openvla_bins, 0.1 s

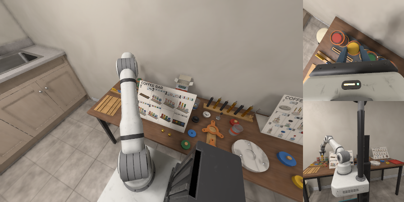R -191 -265 1057, -11 26 96, 97 -18 16, 38. Base. Head -66 47. Camera 757, 0 -68 -73

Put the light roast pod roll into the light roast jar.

128 131 132 128 128 128 1 128 128 128 128 128
